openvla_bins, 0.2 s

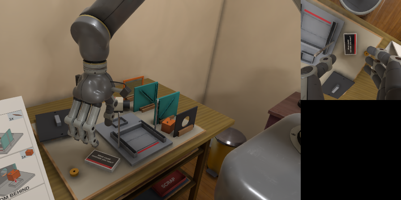R -155 83 619, -7 90 43, -43 36 -83, 80, tips 0 -53 176, 30 50 178, 0 51 178, -30 51 178. Base. Camera 504, 7 -89 -45

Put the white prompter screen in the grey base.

126 160 143 129 121 125 135 128 128 128 128 128 128 128 128 128 128 128 128 128 128 128
